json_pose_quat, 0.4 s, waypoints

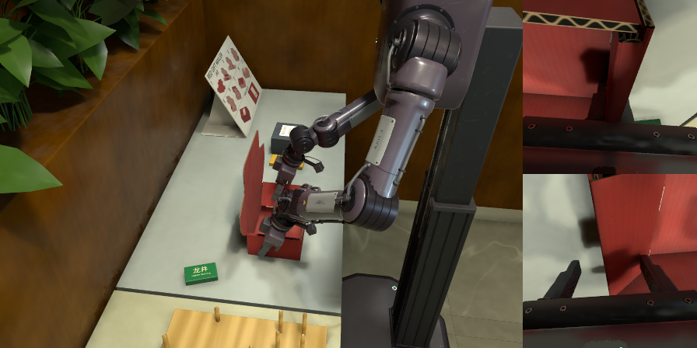R 381 -100 69, 35 -1 -94, 3 100 0, 80. L 394 134 23, 41 -1 -91, 2 100 0, 9. Base. Camera 240 1082 1027, 13 -79 -60, -99 -15 -2
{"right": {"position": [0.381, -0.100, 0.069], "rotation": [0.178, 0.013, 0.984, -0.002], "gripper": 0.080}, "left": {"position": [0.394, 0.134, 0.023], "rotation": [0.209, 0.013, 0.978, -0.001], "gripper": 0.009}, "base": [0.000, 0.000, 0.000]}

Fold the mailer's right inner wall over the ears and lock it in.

{"right": {"position": [0.390, -0.100, 0.037], "rotation": [0.214, 0.012, 0.977, -0.005], "gripper": 0.030}, "left": {"position": [0.394, 0.135, 0.011], "rotation": [0.216, 0.012, 0.976, -0.001], "gripper": 0.006}}
